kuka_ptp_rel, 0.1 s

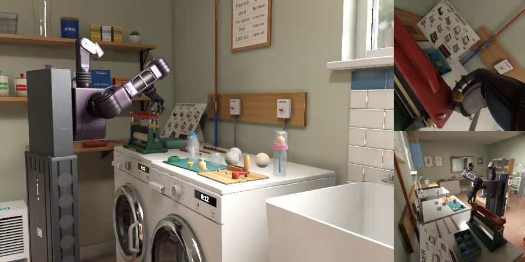R joints 123 7 -109 91 85 -70 85, 525 81 1070, 0 0 -100, 100 1 0, 19, tips 11 21 104, 21 52 105, 0 53 105, -8 36 47, -18 35 43. Torso joints 617. Base. Camera -746 -1479 1157, 71 70 -9, 70 -71 0

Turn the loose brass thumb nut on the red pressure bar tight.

GRIP(22.8)
SET_thumb({thumb_x -0.2, thumb_y -2.1, thumb_z 0.0})
SET_index({index_x 0.3, index_y 2.2, index_z 0.1})
SET_middle({middle_x -0.4, middle_y 1.9, middle_z 0.1})
